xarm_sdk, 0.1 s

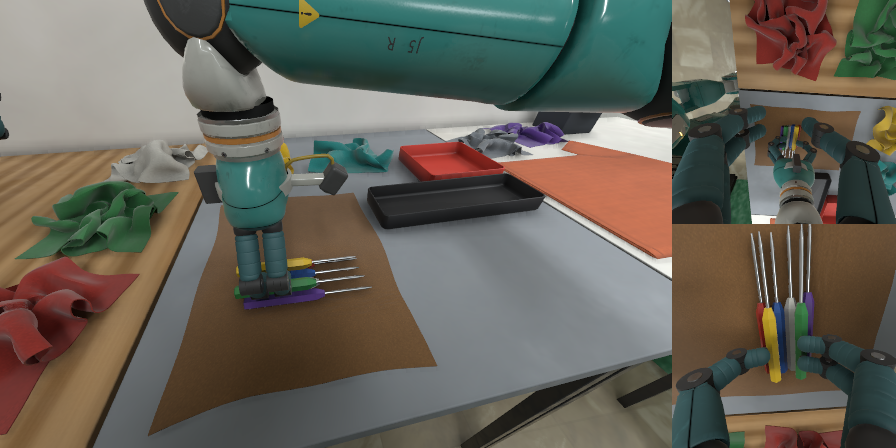R 397 12 29, -1 0 -100, -100 5 1, 26, tips 0 -22 130, 12 21 131, -12 21 131. L 370 171 210, -1 0 -100, 100 0 -1, 39, tips 0 29 145, 12 -28 146, -12 -28 146. Base. Head -12 38. Camera 193 -18 248, 77 -17 -61, -21 -98 0
right.set_servo_cartesian([397.4, 12.2, 28.5, 179.4, -0.1, -93.0])
right.set_gripper_position(177)
right.move_thumb(0.0, -22.5, 129.6)
right.move_index(11.5, 21.0, 130.6)
right.move_middle(-11.5, 20.8, 130.6)
left.set_servo_cartesian([369.7, 171.4, 209.7, -179.4, 0.1, 89.8])
left.set_gripper_position(264)
left.move_thumb(0.0, 28.6, 145.2)
left.move_index(11.5, -27.6, 146.3)
left.move_middle(-11.5, -27.6, 146.2)
base.move(0.0, 0.0, 0.0)
head.move(-12.1, 37.9)

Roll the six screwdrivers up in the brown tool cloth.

right.set_servo_cartesian([397.0, 10.2, 43.5, 179.4, -0.1, -93.0])
right.set_gripper_position(176)
right.move_index(11.5, 21.3, 130.4)
right.move_middle(-11.5, 20.6, 130.5)
left.set_gripper_position(266)
left.move_thumb(0.0, 28.8, 145.2)
left.move_index(11.5, -28.0, 146.3)
left.move_middle(-11.5, -28.0, 146.3)
base.move(-0.1, 0.2, 0.0)
